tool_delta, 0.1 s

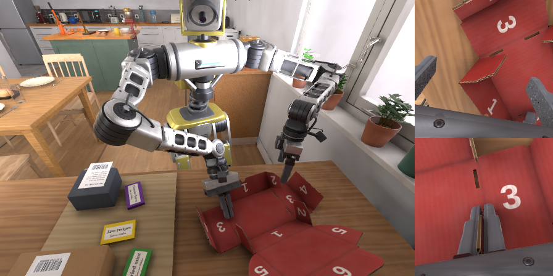R 70 542 337, 24 76 -60, -93 0 -37, 3. L 262 462 458, -7 99 -13, -27 -15 -95, 110. Base. Camera 564, 0 59 81, 100 -1 0

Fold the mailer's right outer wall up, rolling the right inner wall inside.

R488503514500502500502 L510501500500499518500 B500500500
